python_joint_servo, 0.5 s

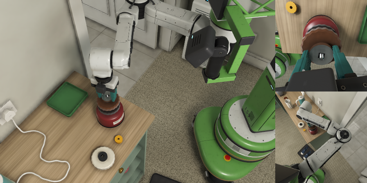R joints 43 90 -84 122 94 -95 15, 790 74 168, 0 0 -100, 89 -45 0, 49. Torso joints 438. Base. Camera 748 694 1080, -8 -56 -82, -99 14 0
arm.servo_j([0.756, 1.579, -1.474, 2.126, 1.632, -1.650, 0.267])
arm.gripper.move(0.049)
torso.move(0.438)
base.move(0.000, 0.000, 0.000)

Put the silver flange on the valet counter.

arm.servo_j([0.708, 1.628, -1.409, 2.029, 1.698, -1.693, 0.227])
arm.gripper.move(0.039)
